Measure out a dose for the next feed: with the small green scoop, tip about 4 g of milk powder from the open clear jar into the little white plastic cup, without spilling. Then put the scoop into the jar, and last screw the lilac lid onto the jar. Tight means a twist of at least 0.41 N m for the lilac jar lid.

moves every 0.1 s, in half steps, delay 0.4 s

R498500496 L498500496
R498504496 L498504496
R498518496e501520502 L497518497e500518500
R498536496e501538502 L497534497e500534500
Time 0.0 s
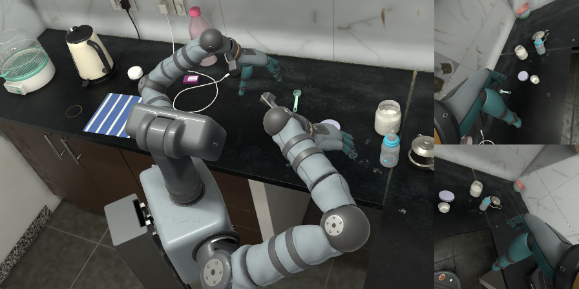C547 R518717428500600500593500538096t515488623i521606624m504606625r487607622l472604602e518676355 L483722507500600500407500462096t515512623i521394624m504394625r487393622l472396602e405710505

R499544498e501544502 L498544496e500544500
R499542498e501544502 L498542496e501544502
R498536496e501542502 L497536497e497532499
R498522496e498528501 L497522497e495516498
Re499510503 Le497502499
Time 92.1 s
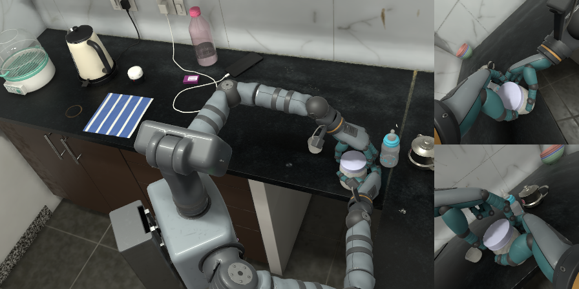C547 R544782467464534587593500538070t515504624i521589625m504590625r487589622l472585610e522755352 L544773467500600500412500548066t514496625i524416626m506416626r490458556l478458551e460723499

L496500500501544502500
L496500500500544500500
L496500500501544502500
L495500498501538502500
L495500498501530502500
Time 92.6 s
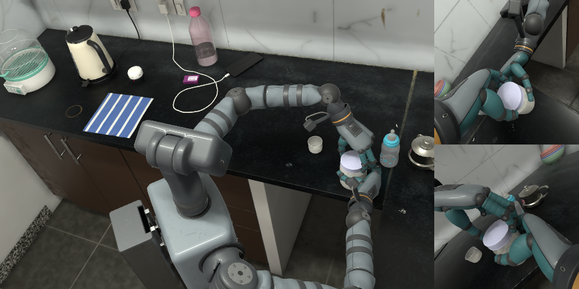C547 R544782467464534587593500538070t516504624i521589625m504589625r487589622l472585610e522755352 L544773467501600500440500580066t515496625i524416625m506416626r490457556l478458551e467727495

L493500499501526502500t496466495
L492500497499522503500
L492500497499514503500
Lt493466495
hold
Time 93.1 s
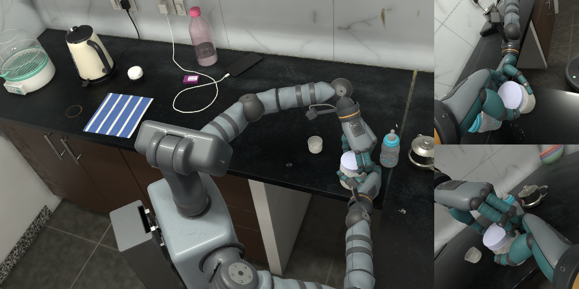C547 R544782467465534587593500537070t516504625i521589625m504589625r487589622l472585610e522756352 L545773467501600500468500595065t519496625i523415625m505416626r490457556l478458551e475728488

hold
L493500499501514502500t492466495m502519495
L493500499501524502500
L493500499501518502500t491466495
Rt500539493i500479498m501489499r500495500
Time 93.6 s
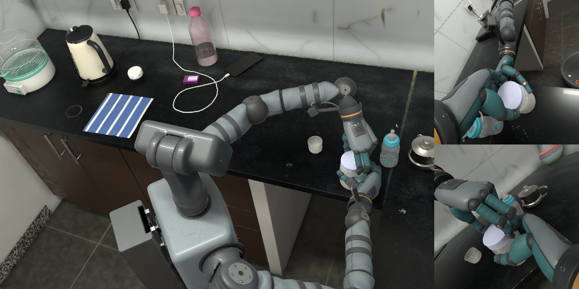C547 R544782467466534587593500537070t517504625i521589625m503589625r487589622l472585610e521756352 L545773467501600500473500596065t519496625i523415625m505416626r490457556l478458551e476728487

Lt490466495
hold
Lt489466495
hold
hold
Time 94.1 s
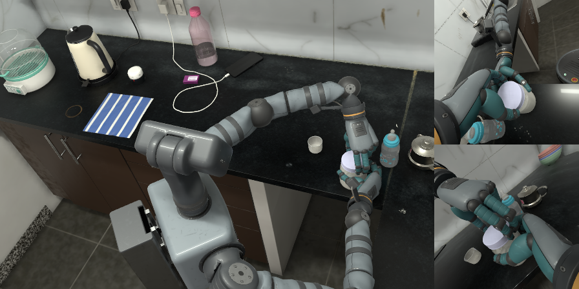C547 R544782467466534588593500536070t518504625i521589625m504589625r487588622l472585610e521756352 L545773467501600500482500598065t519496625i523415625m506416626r490457556l478458551e480727483

hold
Lt489466495
hold
hold
hold
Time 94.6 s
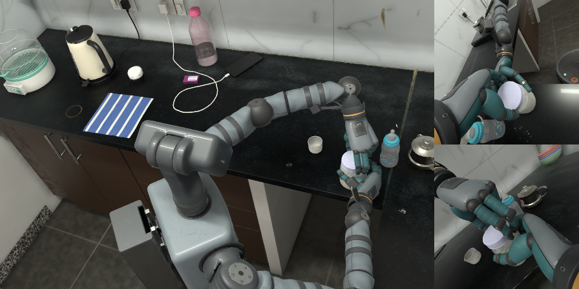C547 R544782467466534588593500536070t519504625i521589625m504589625r487588622l472585610e521756352 L545773467501600500482500598065t517496625i523415625m506416626r490457556l478458551e480727483

hold
hold
hold
hold
hold
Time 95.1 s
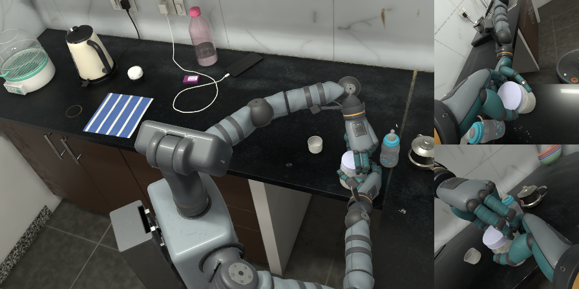C547 R544782467466534588593501536070t519504625i521589625m504589625r487588622l472585610e521756352 L545773467501600500482500598065t515496625i523415625m506416626r490457556l478458551e480727483

hold
hold
hold
hold
hold
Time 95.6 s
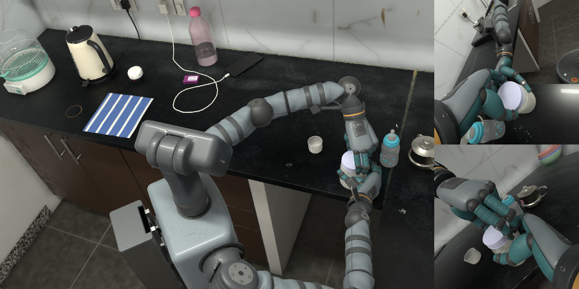C547 R544782467466534588593501536070t519504625i521589625m504589625r487588622l472585610e521756352 L545773467501600500482500598065t515496625i523415625m506416626r490457556l478458551e480727483

hold
hold
hold
hold
hold
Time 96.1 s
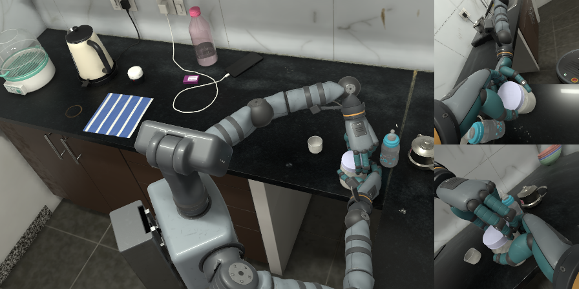C547 R544782467466534588593501536070t519504625i521589625m504589625r487588622l472585610e521756352 L545773467501600500482500598065t515496625i523415625m506416626r490457556l478458551e480727483

hold
hold
hold
hold
hold
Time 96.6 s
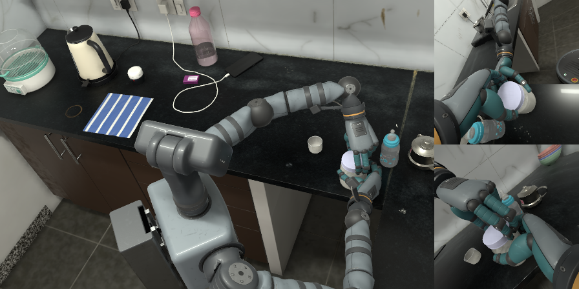C547 R544782467466534588593501536070t519504625i521589625m504589625r487588622l472585610e521756352 L545773467501600500482500598065t515496625i523415625m506416626r490457556l478458551e480727483

hold
hold
hold
hold
R497498499500500500500 L495498498500500500500
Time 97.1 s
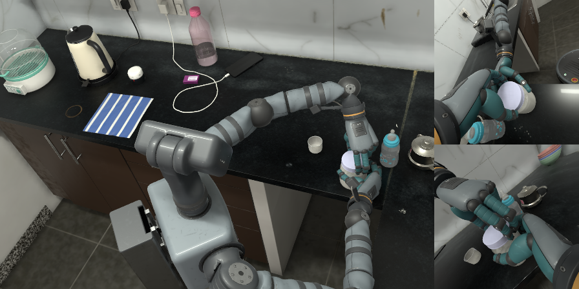C547 R544782467466534588593501536070t519504625i521589625m504589625r487588622l472585610e521756352 L545773467501600500482500598065t515496625i523415625m506416626r490457556l478458551e480727483

Lt490466495i500520498
L492500497
hold
R497498499500500500500 L495498498500500500500
Lt494465495m501518496
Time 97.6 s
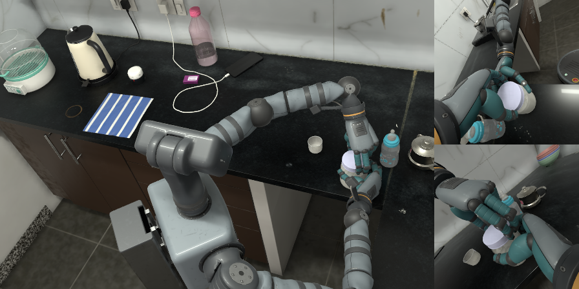C547 R545782467468535588594501534070t519505625i521589625m504589625r487588622l472585610e521757353 L546773467501600500480500598065t513496624i524416625m506417626r490457556l478458551e479727483

hold
L494500496t497465495
Rt499539493i500478498m501488499 Lt498469496i499517498m500517496
Rt498533496i500483500m501492500r501498500l500502500 Lt498486500i499508500m500508499
Rt497512502i500497503m501502501r501505500l500509498 Lt499500500i500499500m500499500
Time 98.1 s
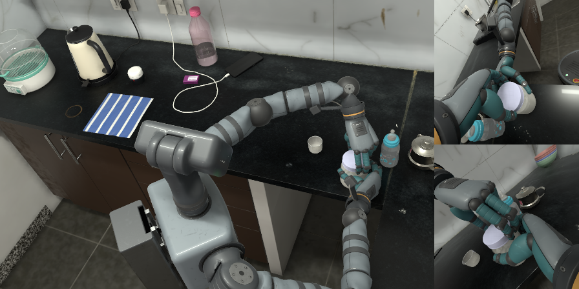C547 R545782468470535589595501532069t519505625i521589625m504589625r487588622l472585610e521758353 L546773467501600500478501598065t511496624i524416625m507416626r490457556l478458551e479728483

Rt497494501i500510501m500510500r500513500l500512496 Lt499501500
Rt497487499m500512500r500511500l500513495 L494498496t498501500i500498500m500498500
R498500496t498484498i500508499m500512500r500510500l500508496 Lt499501500i500498500m500498500
Rt499489498i500506499m500506500 Lt500503500i500496500m500496500
Rt500497499m500501500 Lt502507500i500491500m500490500r500502503l500501503
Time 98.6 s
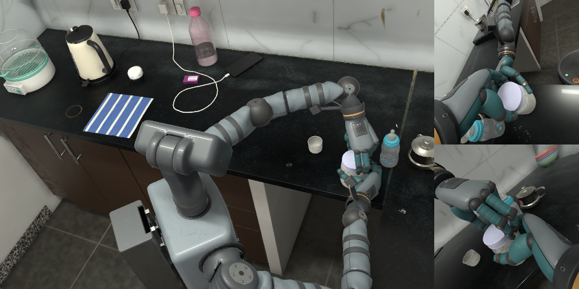C547 R544782468469535588594500533077t516503626i521595627m504595625r487596622l473595607e521757353 L545773467501600500479500598069t512499624i524415625m507415626r490457556l478458551e479728483

Lt503505500r500501503
R497500499 Lt503501500r500502507l501502506
Rm500501500r500501500l499504498 Lt502497500r500500504l500501503
R502494484502494499500m500501500 L493480499501506502500t501497500r500500504
R510486463503492501500t500499500 L488452499503508501500r500500502l500500502
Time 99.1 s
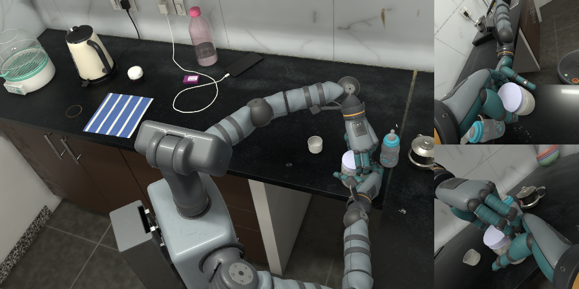C547 R545782467468535588594501534096t515490624i521603625m504603625r488603622l473599605e521757352 L545773467501600500480501598084t513505624i524406625m507406626r490458558l478459553e479728483

R520476441 L481428496504494509500r500500502
R523470429500498500500 L472416497506478519500t501501500i499499500m499499499r500500502
R521466423 L463432497509464529500t501507500i499493500m499493499r500500502l500500502
R516466423 L458462499511454535500t500510499i500490499m500489500r500501501
R512464423 L459482501513446534500i500492499m500491500r500501501e475480522
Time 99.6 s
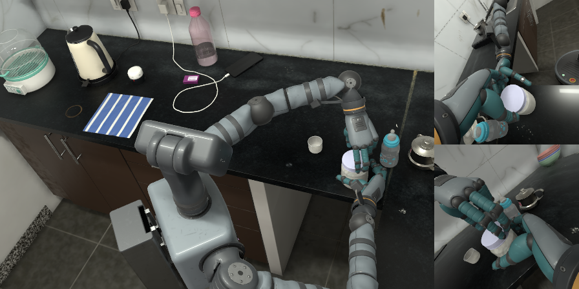C547 R547779460465534587593501537096t515490624i521603625m504604625r488604622l472602603e523752346 L544764467497600501481498598082t514502624i524405625m507404626r490459564l478461557e480723483

R510462423 L461488500515442528500t500504499i500496499l501500501
R507462422 L463492501514440522500
R505462423 L468496501512438517500
R506464430 L473500503509438511500
R506468440 L477500503510436507500
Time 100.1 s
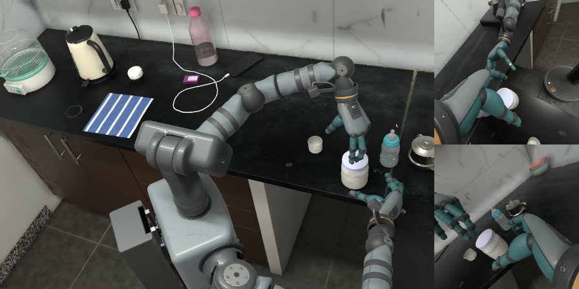C547 R552770438465534587593501537096t515490624i521603625m504604625r488604622l472603603e522737328 L533752467467594504443477579096t515511623i524394624m506394625r490460566l478461559e473715489

R504476455 L480504504510434502500e460488524
R501484467 L483506505507434497500e456486524
R498490481 L485508506503436492500e453492523
L488510508501436488500
L489510509500436485500
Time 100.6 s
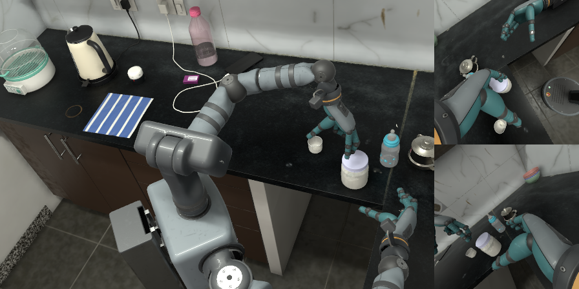C547 R554761420465534587593501537096t515490624i521603625m504604625r488604622l472603603e516724316 L526752468460591490412465530096t515512623i524394624m506394625r490460566l479461560e461712498

L489512509497438479500
L491512509494440476500
L491512509492440473500
L490514511489442470500
L490514511487446466500
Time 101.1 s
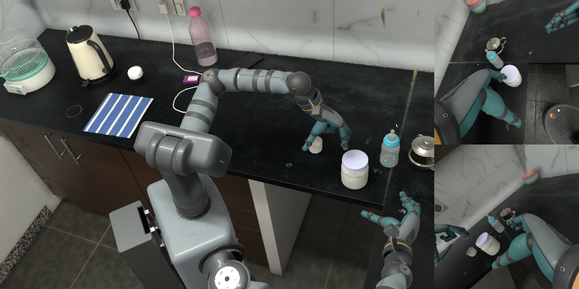C547 R554760418464534587593501538096t515490624i521603625m504604625r488604622l472603603e515723314 L524756470484595473407477472096t515512623i524394624m506394625r490460566l479461560e447712504

L490514511486448463500
L487514510482452460500
R499500498 L486514508481456456500
L486514508478458455500
L484516507476464451500
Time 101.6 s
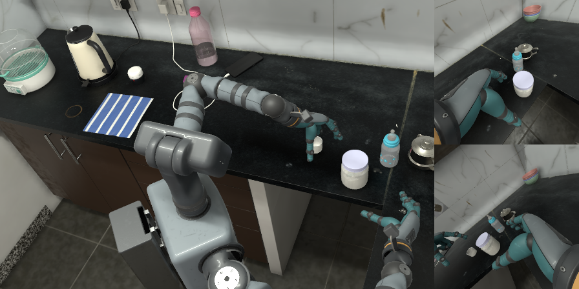C547 R554760418464534587593501538096t515490624i521603625m504604625r488604622l472603603e515723314 L523760473535587467434498425096t515512623i524394624m506394625r490460566l479461560e434718508

R497498499 L483518505475470448500
L495530498477476453500
L514548492483484466500
L524552489488492479500
L522542490e529540491
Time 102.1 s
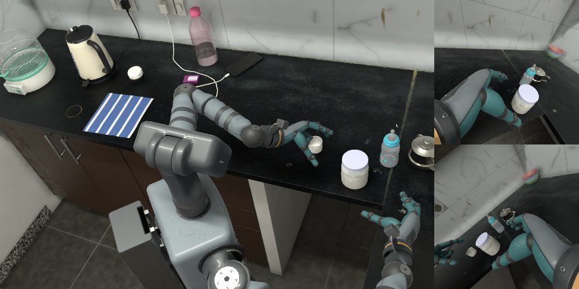C547 R554760418464534587593501538096t515490624i521603625m504604625r488604622l472603603e515723314 L521763475576557470461503408096t515512623i524394624m506394625r490460566l479461560e425729508

L513522494e514532492
Le505514496
L497500499
hold
hold
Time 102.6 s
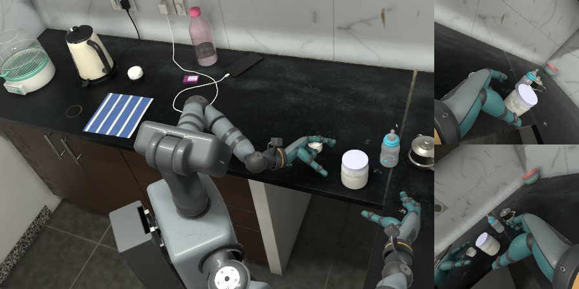C547 R555760418464534587593501538096t515490624i521603625m504604625r488604622l472603603e515723314 L526774473587541472469500405096t515512623i524394624m506394625r490460566l479461560e431740507

hold
L500498500
L502496499
hold
hold
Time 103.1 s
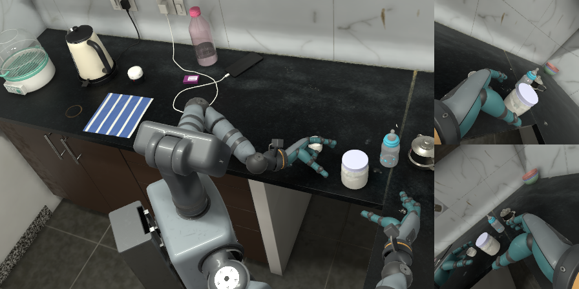C547 R554760418464534587593501538096t515490624i521603625m504604625r488604622l472603603e515723314 L526774473587541472469500405096t515512623i524394624m506394625r490460566l479461560e431740507

L497500499
hold
Lr500501502
Li499500500m499500500r499501518l501503508
Li498500500m498500500r498488542l500497531
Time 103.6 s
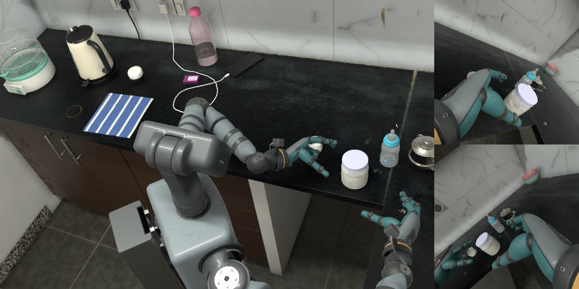C547 R554760418464534587593501538096t515490624i521603625m504604625r488604622l472603603e515723314 L527774473587541472469500405096t515512623i524394624m506394625r490460566l479461560e432740507

Li498500500r495452553l496470547
Lr498438537l492441537
Li499500500l492443515
Ll497466497
Lr501489499l500488495
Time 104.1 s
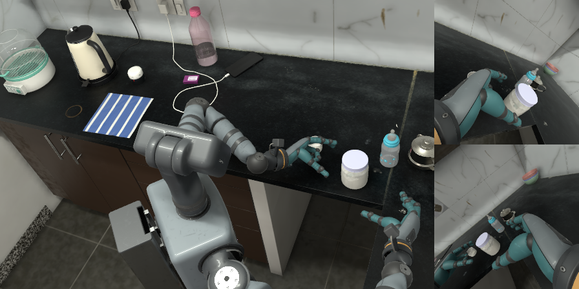C547 R554760418464534587593501538096t515490624i521603625m504604625r488604622l472603603e515723314 L527774473587541472469500405096t515512623i522394624m505394625r488449608l479458591e432740507

Lr500492499l500492496
hold
Ll500496498
hold
hold
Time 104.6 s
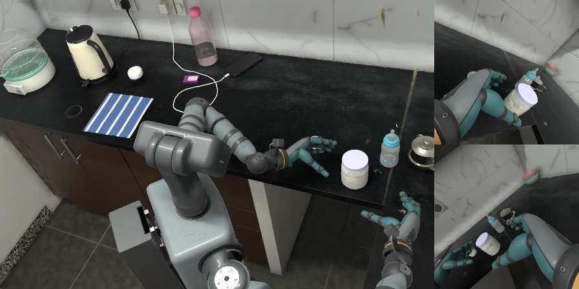C547 R554760418464534587593501538096t515490624i521603625m504604625r488604622l472603603e515723314 L527774473587541472469500405096t515512623i521394624m504394625r488395622l472400604e432740507

hold
hold
hold
hold
hold
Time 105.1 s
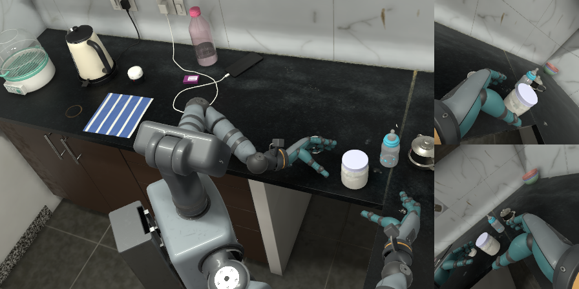C547 R554760418464534587593501538096t515490624i521603625m504604625r488604622l472603603e515723314 L527774473587541472469500405096t515512623i521394624m504394625r487393622l472396602e432740507

hold
hold
hold
L509504496
L522508495
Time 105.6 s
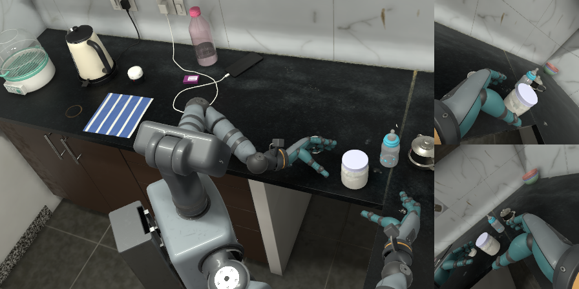C547 R554760418464534587593501538096t515490624i521603625m504604625r488604622l472603603e515723314 L527774473587541472469500405096t515512623i521394624m504394625r487393622l472396602e432740507

L532514494e528526490
L540518491e533534485
L541520488e536536482
L541518488e533534481
L536516488e528536479
